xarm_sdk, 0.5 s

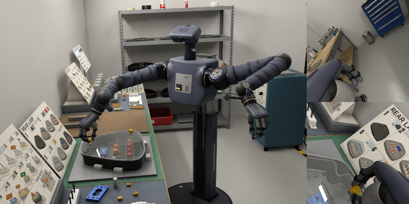R 741 -123 109, 0 0 -100, 98 -21 0, 13, tips 14 33 124, 24 60 125, 7 62 125, -10 43 56, -22 42 51. L 331 573 182, 9 17 -98, -49 -85 -19, 27, tips 15 -26 124, 23 -68 126, 6 -67 126, -10 -40 66, -21 -39 60. Base. Camera 1559 1124 734, -69 -66 -29, -68 73 -4
right.set_servo_cartesian([741.2, -123.0, 108.6, -179.8, 0.1, 78.1])
right.set_gripper_position(116)
right.move_thumb(14.2, 32.8, 123.9)
right.move_index(24.3, 59.9, 125.1)
right.move_middle(6.5, 62.0, 124.9)
right.move_ring(-9.8, 42.5, 56.0)
right.move_little(-21.9, 41.7, 51.0)
left.set_servo_cartesian([330.7, 573.3, 182.2, -169.1, 0.1, -29.9])
left.set_gripper_position(237)
left.move_thumb(15.1, -25.7, 124.5)
left.move_index(23.3, -67.5, 125.7)
left.move_middle(6.5, -67.4, 125.6)
left.move_ring(-9.6, -40.3, 65.9)
left.move_little(-21.5, -39.1, 59.7)
base.move(0.0, 0.0, 0.0)

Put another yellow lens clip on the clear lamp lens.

right.set_servo_cartesian([741.7, -121.8, 94.1, -179.9, 0.1, 78.1])
right.set_gripper_position(0)
right.move_thumb(17.2, 47.8, 119.9)
right.move_index(22.7, 52.8, 122.6)
right.move_middle(5.8, 55.9, 122.5)
right.move_little(-21.4, 41.0, 51.7)
left.set_servo_cartesian([330.7, 573.5, 182.1, -169.1, 0.1, -29.9])
left.set_gripper_position(238)
left.move_thumb(15.2, -25.1, 125.0)
left.move_middle(6.5, -67.1, 125.8)
left.move_ring(-9.7, -40.2, 65.9)
left.move_little(-20.8, -38.9, 59.2)
